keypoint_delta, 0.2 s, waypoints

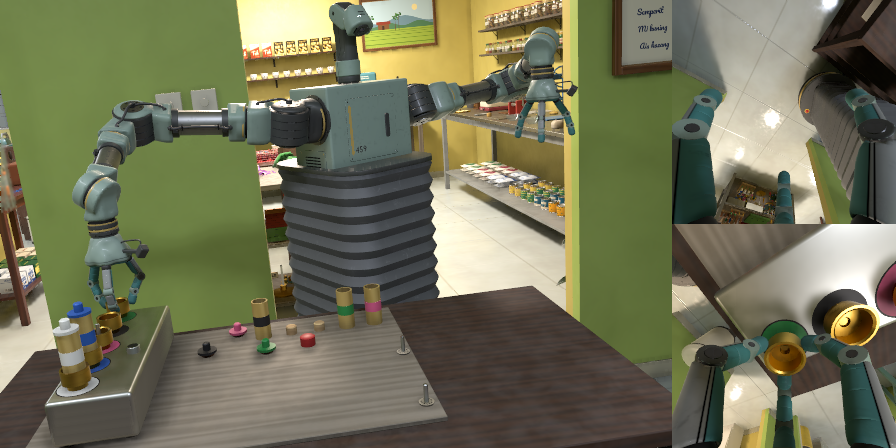R -509 432 1270, 0 100 0, -78 0 -62, 44, tips 0 -29 146, 26 15 147, -26 16 147. L 554 224 1756, 0 100 0, -36 0 -93, 142, tips 0 82 147, 71 -41 147, -71 -41 147. Base. Camera 561, -2 23 97, 100 10 0

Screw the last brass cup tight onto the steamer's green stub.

R500500500496500465503500536t500510496i485492494m514491494 L500500501499500499499500499 B500500500
